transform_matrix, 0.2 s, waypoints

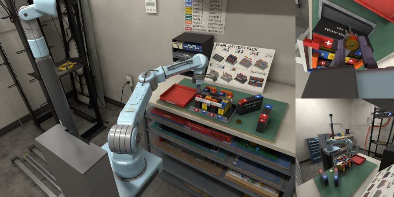R 696 -43 130, -1 0 -100, 82 57 0, 26. Base. Camera -374 -525 836, 64 54 -54, 60 -80 -9
matrix: -0.569 0.822 -0.005 0.696 0.822 0.569 -0.001 -0.043 0.002 -0.005 -1.000 0.130; gripper: 0.026
base: 0.000 0.000 0.000

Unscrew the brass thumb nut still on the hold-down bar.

matrix: -0.705 0.709 -0.005 0.697 0.709 0.705 -0.002 -0.045 0.002 -0.005 -1.000 0.131; gripper: 0.000
